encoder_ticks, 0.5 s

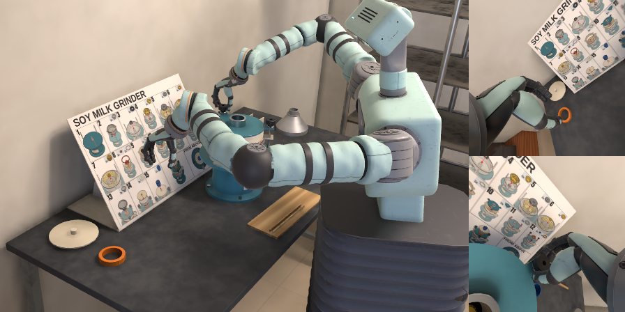R joints 102 91 -100 113 85 -80 112, 524 -393 266, -1 -1 -100, 81 -59 0, 34, tips 12 15 104, 21 62 106, 4 62 105. L joints 91 47 -68 88 86 -80 71, 620 82 288, 0 1 -100, -96 27 0, 39, tips 13 -13 104, 20 -65 106, 5 -65 105. Torso joints 215. Base. Camera 307 1327 978, 9 -88 -46, -99 -12 5
3203,3078,912,3333,3010,1141,3321,34,12,15,104,21,62,106,4,62,105,3079,2586,1278,3051,3032,1138,2861,39,13,-13,104,20,-65,106,5,-65,105,215,0,0,2048

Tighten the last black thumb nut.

3096,3164,984,3219,3346,1557,2167,33,12,17,104,20,61,106,5,61,106,3078,2585,1277,3048,3031,1139,2860,39,13,-13,104,20,-66,105,5,-66,105,215,0,0,2048
